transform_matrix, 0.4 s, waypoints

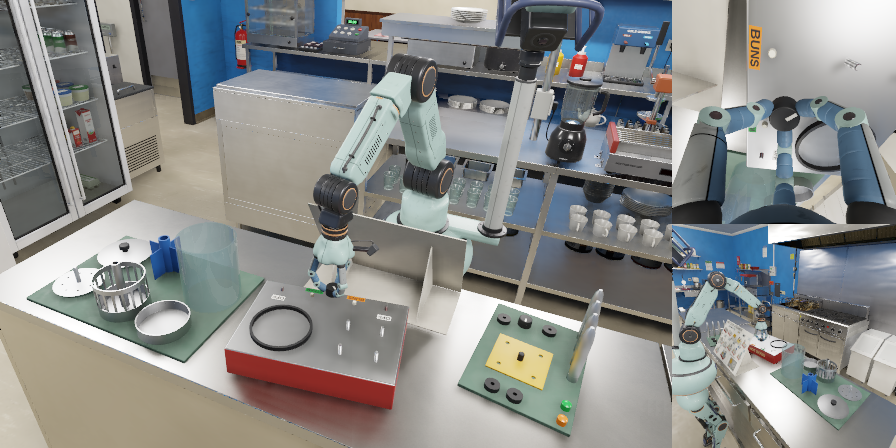R 463 -100 144, 0 0 -100, 98 -19 0, 26, tips 0 -20 145, 18 11 145, -18 11 145. Base. Camera 1302 254 852, -80 -33 -50, -40 91 3
matrix: 0.189 0.982 -0.002 0.463 0.982 -0.189 0.003 -0.100 0.003 -0.003 -1.000 0.144; gripper: 0.026; thumb: 0.000 -0.020 0.145; index: 0.018 0.011 0.145; middle: -0.018 0.011 0.145
base: 0.000 0.000 0.000

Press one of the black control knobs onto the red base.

matrix: 0.663 0.748 0.003 0.467 0.748 -0.663 0.000 -0.200 0.002 0.002 -1.000 0.151; gripper: 0.011; thumb: 0.000 0.007 0.129; index: -0.016 -0.009 0.119; middle: 0.016 -0.009 0.119
